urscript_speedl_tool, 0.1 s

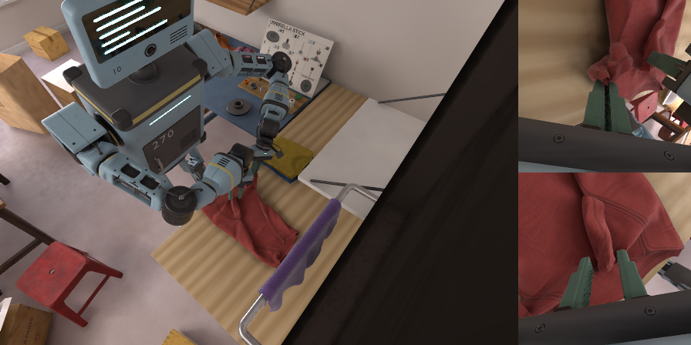R -139 1007 606, -21 94 -28, -91 -29 -30, 30. L -62 993 708, -34 82 -46, -69 -55 -47, 3. Base. Camera 1854, -3 81 58, 100 4 0

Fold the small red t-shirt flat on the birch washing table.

speedl(in_tool([0.050, 0.089, -0.074, 0.33, -0.29, 0.35]), a=5) # right
rq_move(174) # right
speedl(in_tool([0.000, 0.000, 0.000, 0.00, 0.00, 0.00]), a=5) # left
rq_move(254) # left
set_base([0.000, 0.000, 0.00])
